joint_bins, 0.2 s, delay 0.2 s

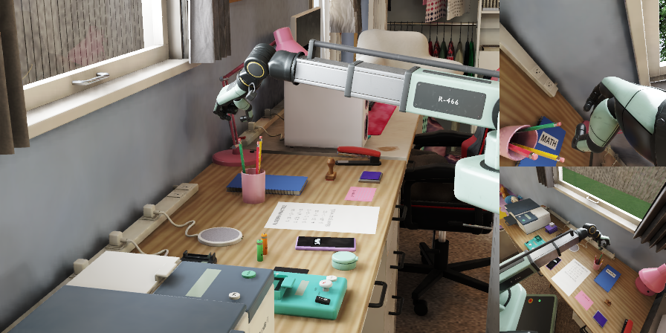R joints 54 97 117 117 -28 -58 -6, 415 -653 979, -40 -32 -86, 61 -79 1, 15, tips 17 26 107, 17 68 108, 6 44 75, -10 41 66. Torso joints 568. Camera 1379 1133 1423, -47 -84 -27, -87 49 -2

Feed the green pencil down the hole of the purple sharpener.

137 126 124 124 167 142 74 39 128 128 128 128 128 128 128 128 128 128 128 128 128
